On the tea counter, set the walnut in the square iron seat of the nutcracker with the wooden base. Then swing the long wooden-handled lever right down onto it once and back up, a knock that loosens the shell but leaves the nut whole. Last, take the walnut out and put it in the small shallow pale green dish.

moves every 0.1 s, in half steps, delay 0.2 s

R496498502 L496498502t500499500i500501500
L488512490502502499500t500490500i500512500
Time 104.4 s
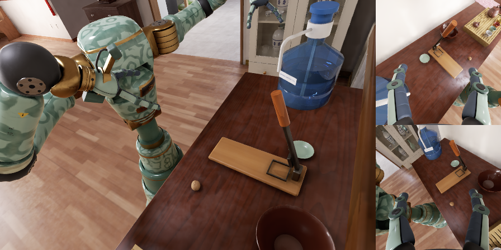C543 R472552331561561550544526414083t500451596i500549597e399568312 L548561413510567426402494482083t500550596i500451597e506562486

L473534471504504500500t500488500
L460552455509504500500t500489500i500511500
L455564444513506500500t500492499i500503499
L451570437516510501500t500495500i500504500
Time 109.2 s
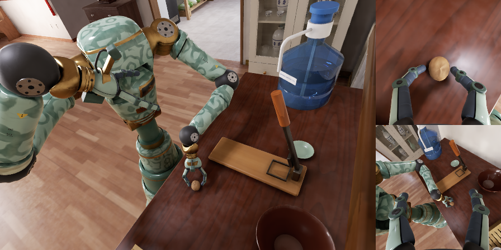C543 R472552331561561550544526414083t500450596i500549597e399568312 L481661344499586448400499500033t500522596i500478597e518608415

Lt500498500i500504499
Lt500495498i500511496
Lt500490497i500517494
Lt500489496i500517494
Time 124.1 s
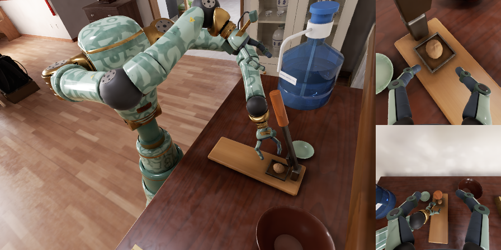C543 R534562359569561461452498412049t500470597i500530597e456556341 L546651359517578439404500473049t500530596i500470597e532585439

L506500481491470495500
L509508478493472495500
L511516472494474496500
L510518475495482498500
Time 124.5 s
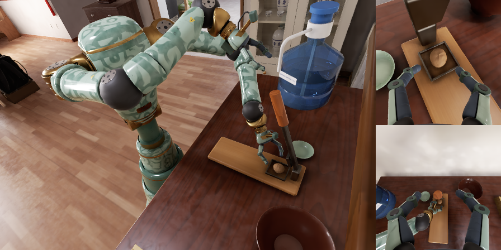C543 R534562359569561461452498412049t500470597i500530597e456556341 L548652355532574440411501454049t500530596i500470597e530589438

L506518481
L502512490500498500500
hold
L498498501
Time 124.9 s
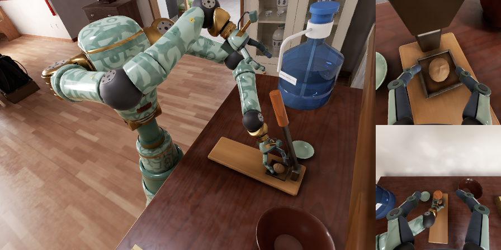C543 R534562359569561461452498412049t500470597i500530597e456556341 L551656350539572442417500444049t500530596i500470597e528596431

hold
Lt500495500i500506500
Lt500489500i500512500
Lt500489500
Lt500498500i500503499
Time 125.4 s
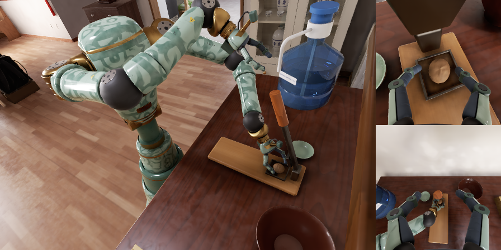C543 R534562359569561461452498412049t500470597i500530597e456556341 L551656350539572442417500444040t500526596i500474597e528596431

Lt500493499i500510498
Lt500498500i500503499
Lt500493499i500509498
Lt500491497i500514496
Lt500489497i500516495
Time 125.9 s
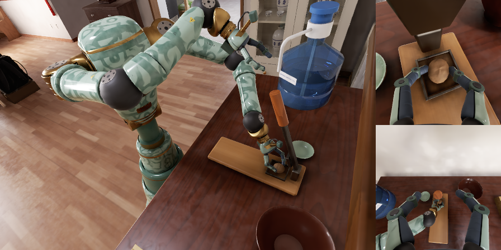C543 R534562359569561461452498412049t500470597i500530597e456556341 L551656350539572442417500444025t500519596i500482596e528596431

Lt500488496i500517494
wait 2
L496484515502498499500
L500472531503494501500
L523472547507486505500
L547478555513480509500
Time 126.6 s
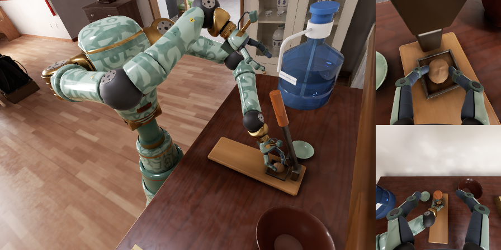C543 R535562359569561461452499412049t500470597i500530597e456556341 L551654353540572443418501443023t500518596i500483596e529593434

L567482550518476514500
L576486543519474515500
L572498534517476516500
L560508527513480514500
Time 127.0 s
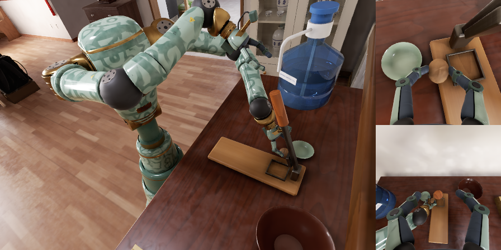C543 R534562359569561461452498412049t500470597i500530597e456556341 L561650363541579455426501433023t500518596i500483596e531588437

L531506514506488508500
L507500505
hold
hold
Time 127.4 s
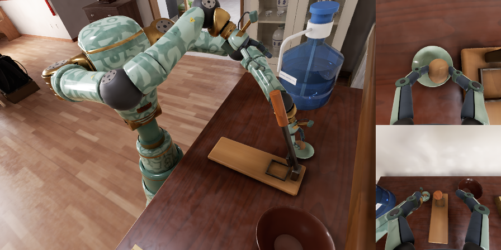C543 R535562359569561461452498412049t500470597i500530597e456556341 L574651368538587469436501423023t500518596i500483596e532587433

L506516504503498501500
L516532506504496505500
L512536505
L504530503501498502500
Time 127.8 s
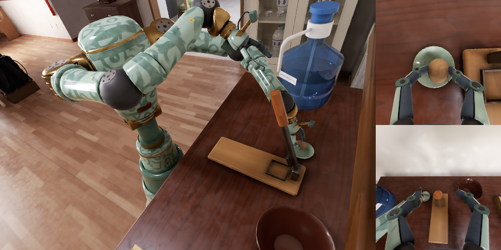C543 R534562359569561461452498412049t500470597i500530597e456556341 L575653369538587470437501422023t500518596i500483596e531588432

L498516501
hold
L496500502
hold
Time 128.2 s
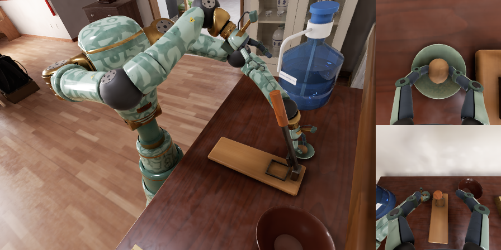C543 R534562359569561461452498412049t500470597i500530597e456556341 L577659369537589472438500421023t500518596i500483596e530591428

hold
hold
Lt500491497i500513496
L496500502t500497499i500505499
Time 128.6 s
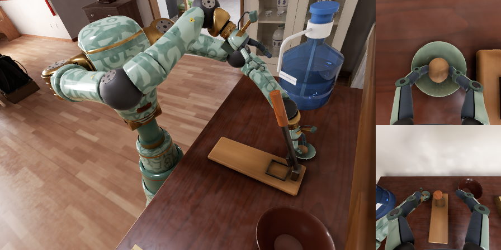C543 R534562359569561461452498412049t500470597i500530597e456556341 L577659369537589472438501421023t500518596i500483596e530591428

Lt500501500i500499500
L496498500t500503500i500497500
L496492500t500504500i500495500
L494486501t500511500i500488500
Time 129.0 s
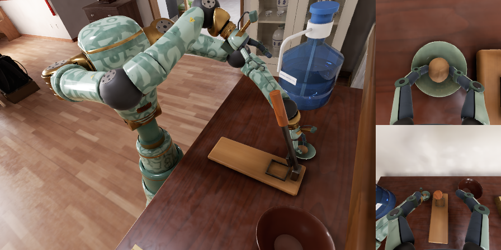C543 R534562359569561461452498412049t500470597i500530597e456556341 L577660369537589472438501421026t500519596i500482596e530591428

L487468506
L479450512t500506500i500493500
L470430517
L466416517e509454547
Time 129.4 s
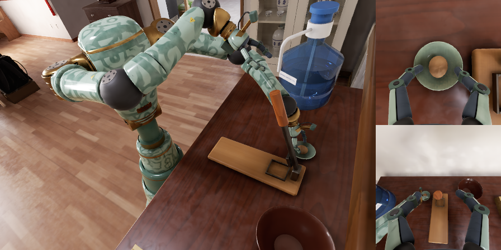C543 R535562359569561461452498412049t500470597i500530597e456556341 L576655370537589472438501421046t500529596i500472596e531589430

L469412518
L476420514
L486450509
L493482504
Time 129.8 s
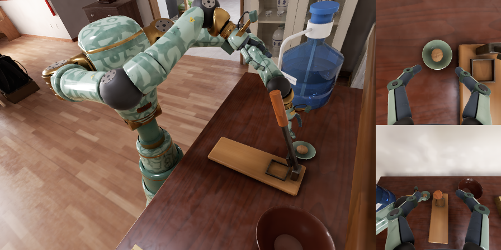C543 R534562359569561461452498412049t500470597i500530597e456556341 L569636374537589472438501421047t500529596i500471596e533578443

L496496500
hold
hold
hold
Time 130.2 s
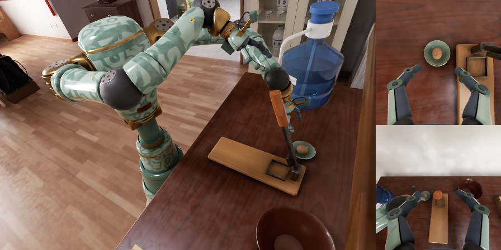C543 R535562359569561461452498412049t500470597i500530597e456556341 L569633374537589472438501421047t500529596i500471596e533577444

hold
hold
hold
hold
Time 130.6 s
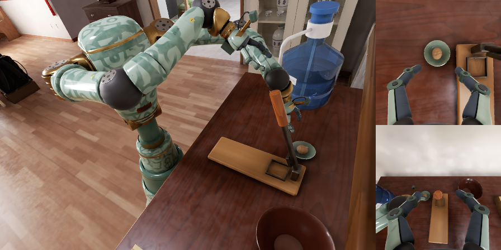C543 R534562359569561461452498412049t500470597i500530597e456556341 L569633374537589472438501421047t500529596i500471596e533577444

hold
hold
hold
hold
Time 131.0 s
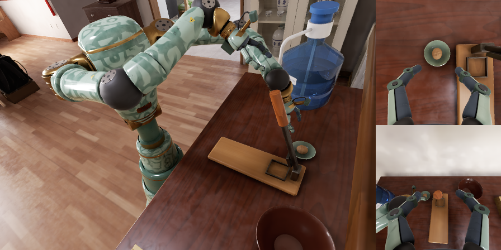C543 R534562359569561461452498412049t500470597i500530597e456556341 L569633374537589472438501421047t500529596i500471596e533577444

done
